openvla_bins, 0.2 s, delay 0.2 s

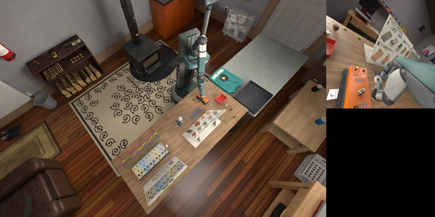R 439 -129 1641, 9 57 82, 6 81 -58, 9, tips 18 30 106, 18 63 108, 6 44 64. Base. Camera 1551, -7 -42 -90

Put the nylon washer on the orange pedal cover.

130 125 131 134 126 128 0 128 128 128 128 128 128 128 128 128 128 128 128
